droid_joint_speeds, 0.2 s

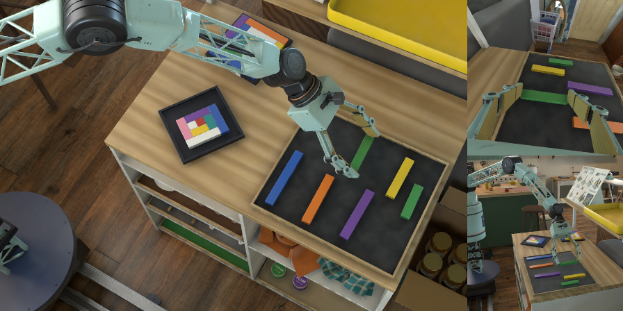R joints 50 69 64 111 -27 -83, 675 -999 838, 2 -69 -73, -100 -3 -1, 123. Torso joints 151. Base. Camera -67 -1173 2293, 35 29 -89, 51 -86 -8

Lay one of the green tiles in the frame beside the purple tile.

[-0.14, -0.27, 0.50, -0.28, -0.15, 0.60, 0.33, 0.000, 0.000, 0.000, 0.00]
